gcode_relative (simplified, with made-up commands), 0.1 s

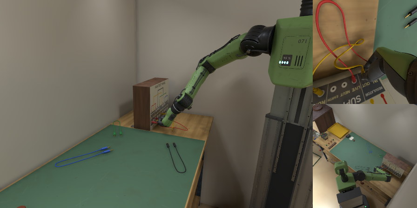R 266 -588 53, 8 -95 -31, 52 30 -80, 0, tips 13 36 125, 16 58 127, 6 44 65, -10 42 58. Base. Camera 918 271 478, -57 -77 -28, -81 59 1

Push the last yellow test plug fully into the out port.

G91 G1 X0.4 Y-0.2 Z-0.6 A0.3 B-0.5 C0.0 S0.0
